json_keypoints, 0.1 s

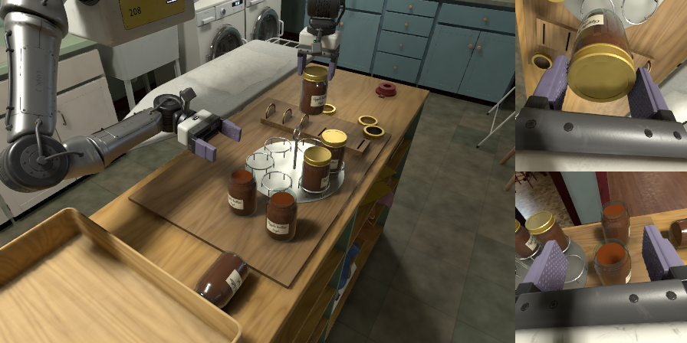R 389 -124 194, 99 2 -16, 2 -100 0, 87. L 467 179 282, -1 1 -100, -98 -18 1, 69. Base. Camera 837 -653 658, -43 65 -62, 83 56 0
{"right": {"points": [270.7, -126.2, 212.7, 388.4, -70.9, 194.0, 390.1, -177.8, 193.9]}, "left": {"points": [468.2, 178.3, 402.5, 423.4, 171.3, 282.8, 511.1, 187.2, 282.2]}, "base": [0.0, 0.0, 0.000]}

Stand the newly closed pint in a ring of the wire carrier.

{"right": {"points": [271.5, -127.1, 210.5, 390.2, -74.0, 191.8, 389.9, -180.9, 191.8]}, "left": {"points": [470.5, 189.4, 363.5, 434.2, 178.2, 243.4, 506.2, 203.5, 243.5]}}
